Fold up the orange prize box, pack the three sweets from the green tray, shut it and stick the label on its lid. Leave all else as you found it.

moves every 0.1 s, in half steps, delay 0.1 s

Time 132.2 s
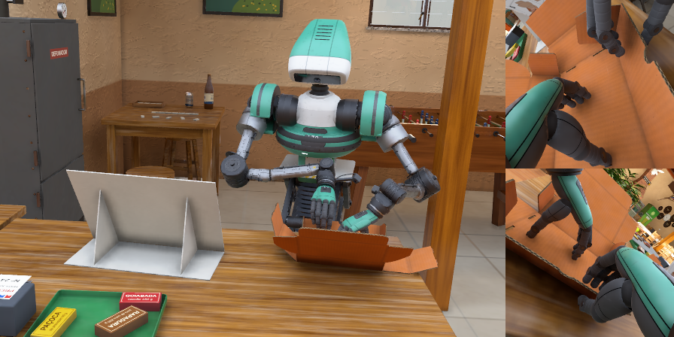C515 R567658668495594468484467407018t515531624i521564625m504565625r488565622l472567610e490631726 L584666639498600498600502509090t515506625i521401625m504401625r487401622l472401605e653632707

Rt500506499i500498500m500499500r500498500
Rt500502500i500498500m500497500
Rt500505499m500499500
Rt501510497i500495498m500497499
Rt500501500i500497500m500496500r500497500l500498500 Lm501505501
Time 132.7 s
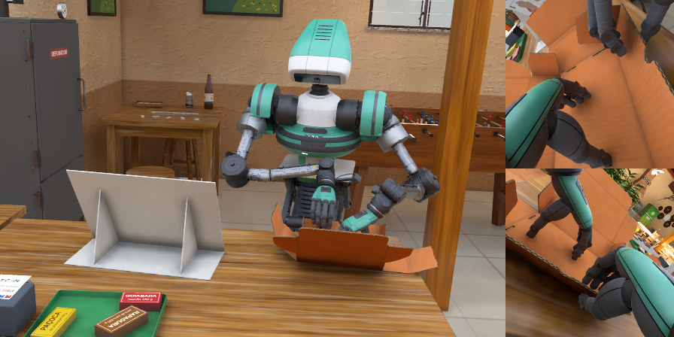C515 R567658668495594468484467407013t515534624i521562625m504563625r488563622l472564610e490631726 L584666639498600498600502509090t515506624i521401625m504401625r487401622l472401605e653632708

R499502496t500501500i500499500m500499500
Rt500504499i500498500m500498500r500498500
Rt501514495i500492497m500496498 Lt500487502
Rt500496502i500500501m500499501
Rt500498501i500501500m500501500r500496500l500496500
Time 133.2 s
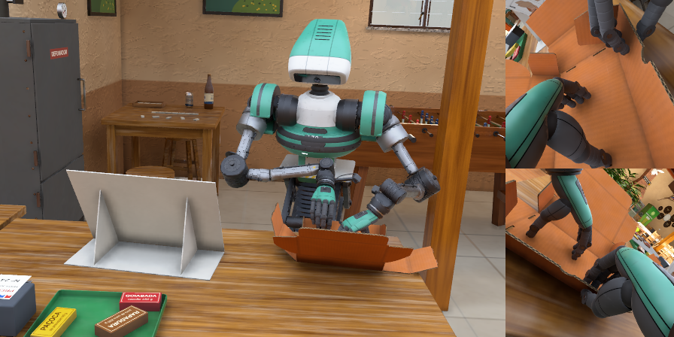C515 R567658668495594468484467407001t516542622i521557624m504559624r488560622l472562610e490631726 L584666639498600498600502509090t515506624i521401625m504401625r487401622l472401605e653632707

Rt501503499i499497499m501500500 Lt500486502
Rt500496501i500501500m500500501r500501500l500500499
Rt499497502i500500501m500498501r500501500l500500499
Rt500499500i500501500m500501500r500499500l500499500
Rt501511497i500495499m500498499r500499500l500499500
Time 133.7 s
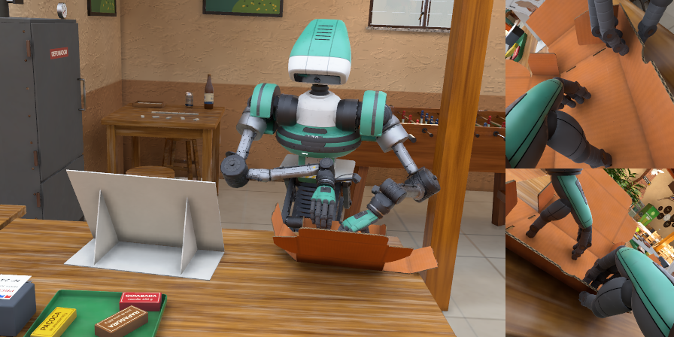C515 R567658668495594468484467407007t515537624i521559625m504559626r488559622l472560609e490631726 L584666639498600498600502509090t515506624i521401625m504401625r487401622l472401605e653632707

Rt502519493i500491497m500495498r500499500
Rt499497501i500502501m500500501r500498500l500499500 Lt499485502
Rt500501499i500498499m500499499r500497500l500498500
Rt501508497i499494498m500498499
Rt502516494i499493497m500496498r500498499
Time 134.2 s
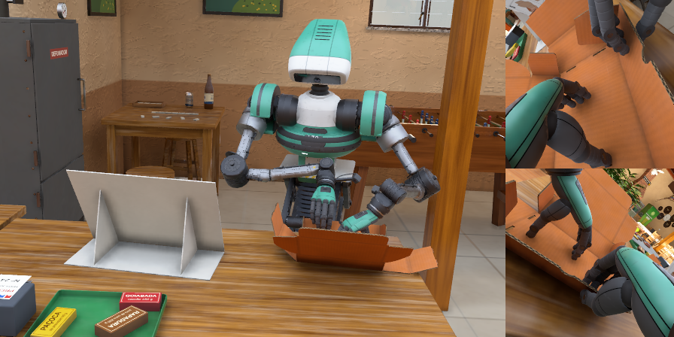C515 R567658668495594467484467407002t516541623i521557625m504558625r487556622l473558609e490631726 L584666639498600498600502509090t515506624i521401625m504401625r487401622l472401605e653632707

Rm500497499r500497499 L502518501t500490502i500503500m500506501r500503500l500496498
Ri500493497m500496498l500499500 L502488501t500491502i500503501m500503501l500499500
L500456500t500485502i500507501m500505500r500505500l500505502
Ri500493498m500496499 L501430498t501481501i499510502m500504500l500507504
Rr501497499 L506430498t500489500i500507501m500502500r500503500
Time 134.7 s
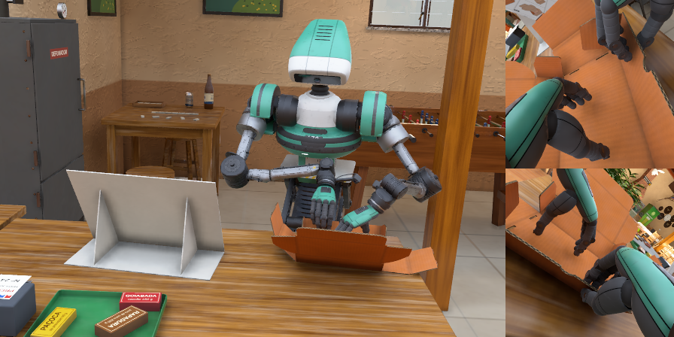C515 R567658667495594468484467407000t516543623i521557624m504557624r487556622l473556609e490631726 L584660639498600499600502508074t515494626i521407626m504405626r487405622l472402606e653631706

L510438499t500510498i500497499m500502500r500502500l500505502
L514446498502502499500t500511498i500499498m500505499r500505500l500506502
L518454497501504498500t500507498i500503498
L519458495500506500500t500497499i500508499m500505500r500505500l500506501
L521464492500506500500i500505500m500505500r500505500
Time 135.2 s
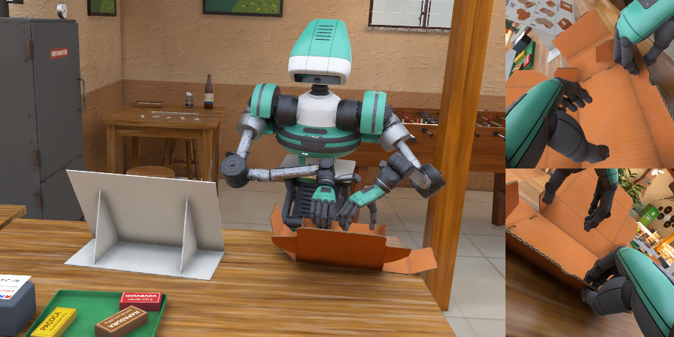C515 R567658668495594468484467407000t516543623i521557625m504557625r488556622l473556609e490631726 L587645639499600500600501506069t515495624i521412625m504411625r487411622l472411609e655626702

L520468490499508498500t500495500i500506500m500505500r500505500l500506500
L519474487498510499500t500495500i500505500m500505500r500505500
L520478480498510499500t500495500i500505500m500505500r500505500l500505500
L520484474497510497500t500495500i500505500m500505500r500505500
L518490468495512495500t500495500i500505500m500505500r500505500l500506500
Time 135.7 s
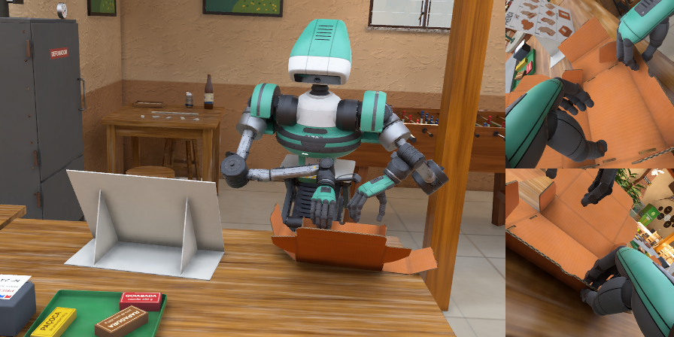C515 R567658668495594468484467407000t516543623i521557625m504557625r488556622l473556609e490631726 L593637635499600498600501498054t515488624i521421625m504418625r487418622l472419609e655622698

L517494464495514495500t500496500i500505500m500505500r500505500
L516498460495516495500t500493500i500504500m500505500r500505500l500505500
L517500456492516494500t500496500i500504500m500505500r500505500l500504500
L517502454490516494500t500494500i500504500m500505500r500505500l500506500
L517502454491516496500i500504500m500505500r500505500
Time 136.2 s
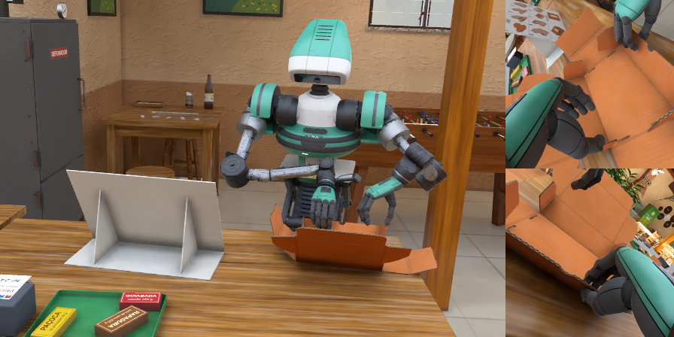C515 R567658668495594468484467407000t516543623i521557625m504557625r488556622l473556609e490631726 L598636624503600492599496484039t515481624i521428625m504426625r487426622l472426609e651617692

L516502460493514496500t500496500i500504500m500505500r500505500
L508502477495508497500t500496500i500503500m500504500r500504500
L502500493t500496500
L500500500499500498500t500496499i500502500
Lt500489498i500506499m500503500
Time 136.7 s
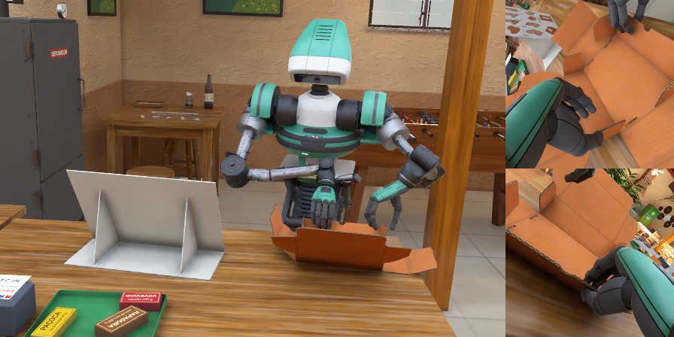C515 R567658668495594468485467407000t516543623i521557625m504557625r488556622l473556609e490631726 L601636617504599487597493476028t515475624i521432625m504432625r487432622l472430609e647613687

L500500500t500498500i500501500m500501500
L499508498t500502501i500499500
L499542490500502500500m500499500
L498578484500504500500t500501500r500502500l500502500
L500594484t500495499i500502500m500501500
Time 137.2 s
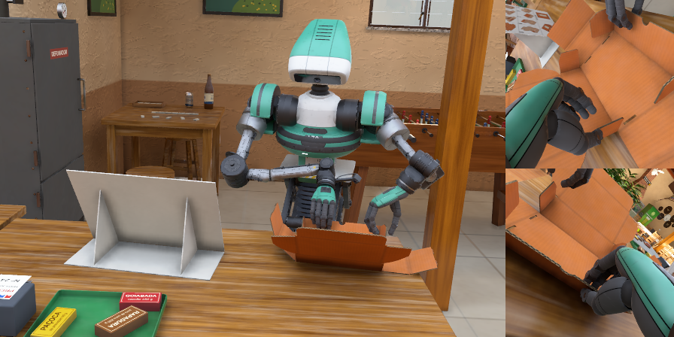C515 R567658668495594468485467407000t516543623i521557625m504557625r488556622l473556609e490631726 L601642616504599487597493475025t515473624i521433625m504433625r487432622l472430609e647613687

Rt500514494m501495498r500496498l500499500 L501586487t500499500i500501500
L500550494t500496499i500501500
L499516498t501490498i500504499m500503499
Lt500499500i500501500m500501500
Lt500496500i500503500m500501500r500503500l501503500
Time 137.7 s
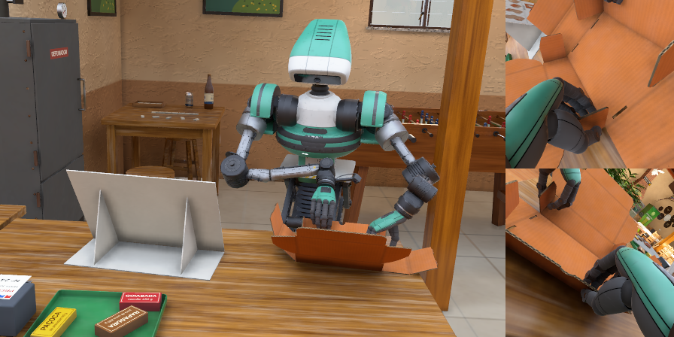C515 R567658668495594468485467407000t516543623i521556624m505556625r487555622l473555609e490631726 L601657613504599487596493475015t516465623i521436625m504435625r487434622l472432609e644617688

Lt499505502i500498501m500499501
Lt500496499i500502500m500501500
Lt499503500i500501500m500502500l500501500
Lt500497499i500502499m500501499r500503500l500503500
Lt501492498i500504499m500502499
Lt500501501i500500501m500501501
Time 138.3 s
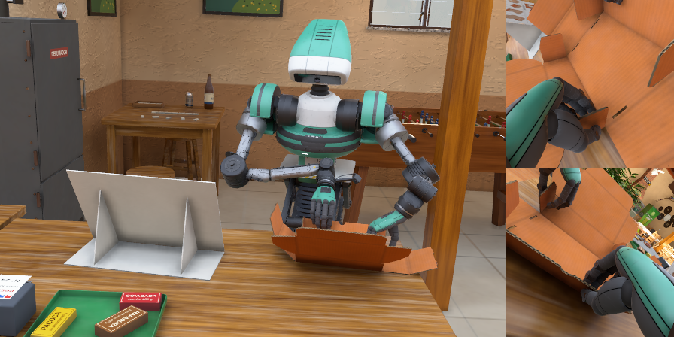C515 R567658668495594468485467407000t516543623i521556624m505556625r487555622l473555609e490631726 L601657613504599487596492475014t515467623i521438625m504437625r487438622l473435609e644617688

Lt500498499i500502500m500501500
Lt501492497i500506498m500504499
Lt502484494i500510497m500506498
hold
Lt501491497r500504500l500504500
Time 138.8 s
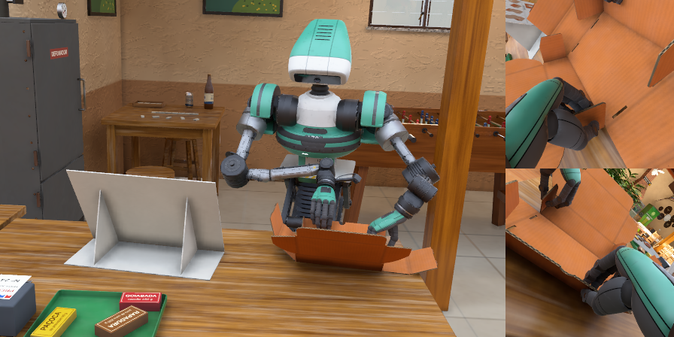C515 R567658668495594468485467407000t516543623i521556624m505556625r487555622l473555609e490631726 L601657613504599487596492475002t516458621i521443624m504441624r487440622l473438609e644617688

Li499508497r500505500l500505500
Lt500491497m500501500
Lm500502500
Lr500501500l500501500
Lt501490496i500509497r500501500l500501500
Lm500502499l500502500
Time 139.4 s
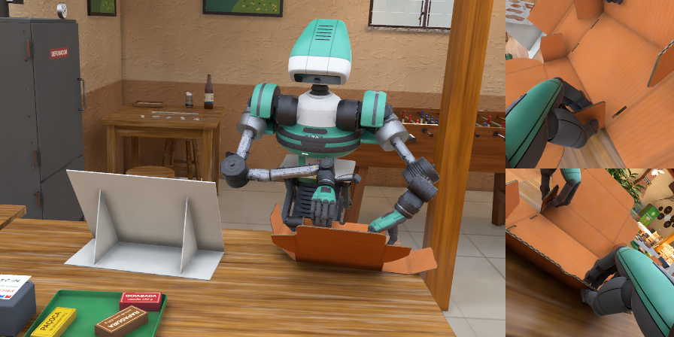C515 R567658668495594468485467407000t516543623i521556624m505556625r487555621l473555609e490631726 L601657613504599487597493475000t516457622i520443624m504444624r487445622l473443609e644617688

R499500498502500499500 L501500502498500501500i500510497r500501500
R498498494508500500500 L503502512488498503500t501489496
R497496488512500499500 L503502520481498505500r500501500
R496494486514500498500 L505504526476498504500
R494494487514500498500 L504504524476498504500
R494496487515498496500e497490490 L504504524477498506500
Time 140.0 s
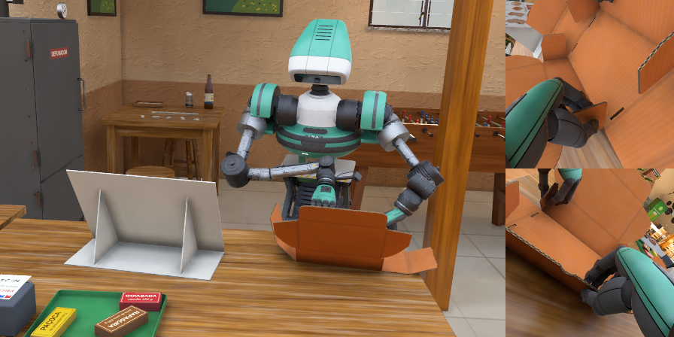C515 R566657666496597475485475404000t515542623i521556624m505556624r487555621l473555609e490630725 L602657616502597474597492477000t516457622i521443625m504444623r487446622l473444609e652622696

R494496487520498497500 L504504524477498506500
R493498488522498496500 L502504524478498504500
R495500489522498496500 L502504524478498504500
R495502489520498497500 L502506524476498504500t500488495i499511496m500501500r500501500l500501500
R495502491520498497500 L502508522476498504500
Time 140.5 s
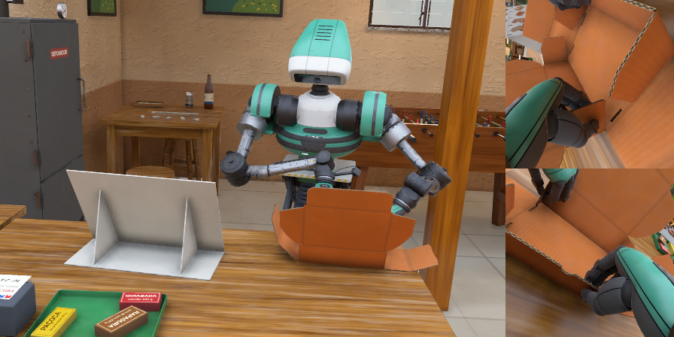C515 R565656664499600493486493401000t515542623i521556624m505556624r487556622l473555609e490628723 L603658621500589454598491482000t516457622i521443625m504445623r487446622l473444609e662626709

R495504489520498499500t502515494i500495498 L504508522476498504500
R495506491518498499500 L502508522476498504500m500502499
R495506497510498499500 L502508522478496504500
R497506503504498499500 L501508520478496502500
R497508505 L501508520476498502500
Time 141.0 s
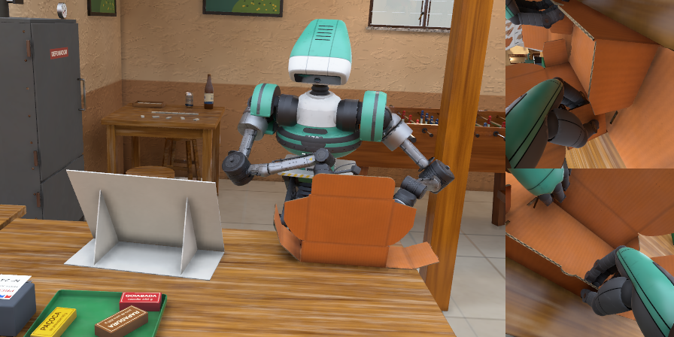C515 R564656663501600508489508401000t515542623i521555624m505556624r487556622l473555609e492627721 L604660626499576435599490487000t516458622i520443625m504446623r487447622l473445609e670627723

R497508505500498500500 L501508520478498502500
R497508505 L500510515486498502500
Ri500497499m500497498 L500510506492500502500
L499508502
hold
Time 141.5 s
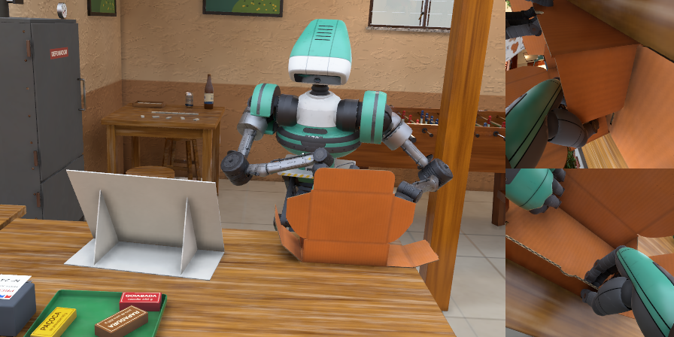C515 R564656664501600508492508401000t515542623i521555624m505556624r487556622l473556609e491627722 L604662630499564423599490490000t516458622i520443625m504446623r487447622l473445609e672628733

hold
R500506500498500501500t502513495i500497499m500497499r501496498 Lt500487495i500512495m500501500
R499506498t502509497i500499500m500498500r501497499
R501504498496498501500t501503499m500499500r500499500
R501504496496496501500t500499500i500501500m500501500r500501500l500501500
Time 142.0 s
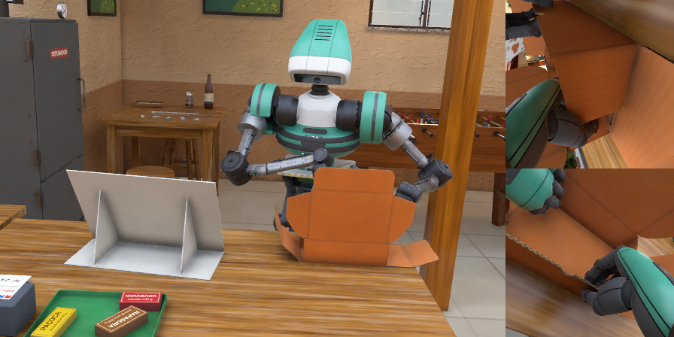C515 R564656664501600507492507401000t515542623i521555624m504556624r487556621l473556609e491627722 L604662630499564423599490490000t516458622i520443625m504446623r487447622l473445609e672628733

R501502496496496499500m500502500r500502500l500502500
R501500496496498499500t500502500i500500499m500500499r500501500l500501500
R501498498496496499500t500502499i500501500m500501500
R501490498496496499500t501500499i500503500m500502500r500502500l500502500
R498452499494494500500t501490500i500510501m500509501r500509500l501508500e491480488
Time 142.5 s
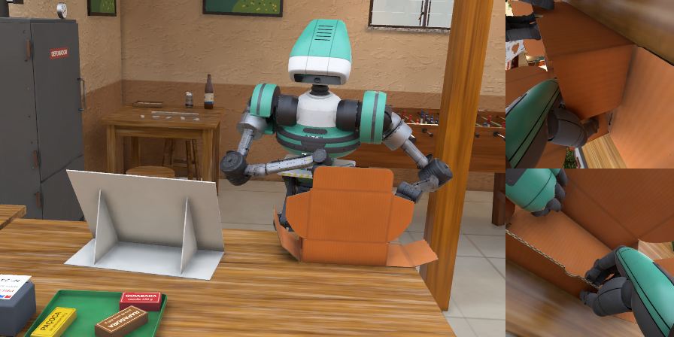C515 R564656663500600504496504400002t514539624i521556624m504557624r487557622l473557609e490627722 L604662630498564423599490490000t516457622i521443625m504446623r487447622l473445609e672628733

R489416499494488500500t501486500i500509501r500509500l501508500
R478422496494476500500t500486500i500507501m500507501r500508500l500508500
R469448492494468500500t500494501i500502501m500502501r500503500l499506500
R464464491496464499500t500497501i500504501m500504501r500504500l499507500
R464472489496462499500 Lt499487495m500500501
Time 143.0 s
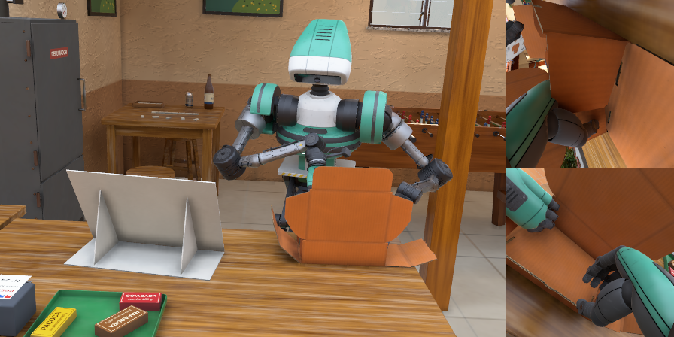C515 R560641661501600498513498401027t515524624i521566625m504566625r487567622l473567609e483621721 L604662630498564423599490490000t516457622i521443625m504446623r487447622l473445609e672628733

R464476489496462499500
R464476489495462497500i500502500m500502500r500502500l500502500
R462476489495462497500t500498500i500503500m500503500r500502500l500502500
R462478489496462499500r500502500
R460482488496464499500
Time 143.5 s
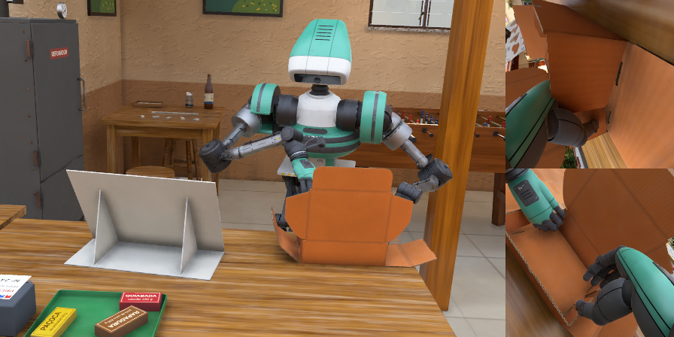C515 R551634658504600494547493412032t515524624i521570626m504570626r487571622l473573609e470617726 L604662630498564423599490490000t516457622i521443625m504445625r487447622l473445609e672628733

R460486488495464497500
R458490489495462495500
R455496487493462496500t500498500i500502500m500501500r500502500l500502500
R455498487491464496500
R456498489492464494500
